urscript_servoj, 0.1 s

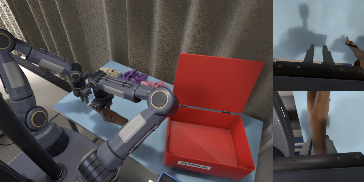R joints 10 48 72 115 -56 81 -1, 316 -12 138, 1 -1 -100, 100 1 1, 33. L joints 14 18 28 127 -38 49 42, 340 178 82, 0 0 -100, 0 -100 0, 22. Torso joints 515. Base. Camera -66 -451 868, 59 38 -72, 54 -84 0
servoj([0.1704, 0.8447, 1.2609, 2.0150, -0.9716, 1.4140, -0.0174]) # right
rq_move(178) # right
servoj([0.2456, 0.3130, 0.4936, 2.2108, -0.6681, 0.8557, 0.7346]) # left
rq_move(204) # left
set_torso([0.515])
set_base([0.000, 0.000, 0.0000])

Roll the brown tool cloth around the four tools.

servoj([0.1675, 0.8341, 1.2692, 2.0336, -0.9568, 1.4078, -0.0015]) # right
rq_move(180) # right
servoj([0.2465, 0.3047, 0.4938, 2.2241, -0.6660, 0.8505, 0.7362]) # left
